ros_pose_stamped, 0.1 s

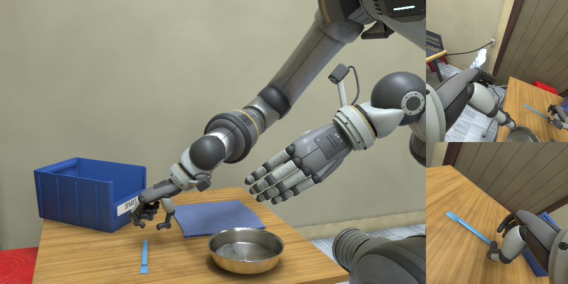R 671 -232 591, 15 -2 -99, 97 -20 15, 12, tips 15 22 91, 14 57 91, 5 37 62, -8 33 56, -18 33 50. L 535 57 787, 37 -71 -59, -82 -55 15, 81, tips 13 10 103, 18 -89 104, 3 -89 105, -11 -90 102, -24 -88 86. Camera 800 595 952, -30 -93 -20, -95 31 0
right_pose: {position: {x: 0.6711, y: -0.2317, z: 0.5915}, orientation: {x: 0.772, y: 0.632, z: 0.050, w: 0.055}}
right_gripper: {position: 0.0120}
right_thumb: {thumb_x: 0.0146, thumb_y: 0.0221, thumb_z: 0.0908}
right_index: {index_x: 0.0144, index_y: 0.0569, index_z: 0.0913}
right_middle: {middle_x: 0.0051, middle_y: 0.0365, middle_z: 0.0625}
right_ring: {ring_x: -0.0082, ring_y: 0.0333, ring_z: 0.0557}
right_little: {little_x: -0.0177, little_y: 0.0327, little_z: 0.0500}
left_pose: {position: {x: 0.5355, y: 0.0567, z: 0.7866}, orientation: {x: 0.802, y: -0.392, z: 0.362, w: 0.268}}
left_gripper: {position: 0.0806}
left_thumb: {thumb_x: 0.0126, thumb_y: 0.0103, thumb_z: 0.1033}
left_index: {index_x: 0.0177, index_y: -0.0890, index_z: 0.1043}
left_middle: {middle_x: 0.0033, middle_y: -0.0895, middle_z: 0.1053}
left_ring: {ring_x: -0.0106, ring_y: -0.0901, ring_z: 0.1021}
left_little: {little_x: -0.0236, little_y: -0.0879, little_z: 0.0858}

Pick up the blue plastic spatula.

right_pose: {position: {x: 0.6810, y: -0.2173, z: 0.5727}, orientation: {x: 0.771, y: 0.636, z: 0.021, w: 0.021}}
right_gripper: {position: 0.0122}
right_thumb: {thumb_x: 0.0146, thumb_y: 0.0219, thumb_z: 0.0908}
right_index: {index_x: 0.0144, index_y: 0.0570, index_z: 0.0914}
right_middle: {middle_x: 0.0051, middle_y: 0.0366, middle_z: 0.0619}
right_ring: {ring_x: -0.0083, ring_y: 0.0332, ring_z: 0.0556}
right_little: {little_x: -0.0175, little_y: 0.0327, little_z: 0.0499}
left_pose: {position: {x: 0.5354, y: 0.0567, z: 0.7866}, orientation: {x: 0.802, y: -0.392, z: 0.362, w: 0.268}}
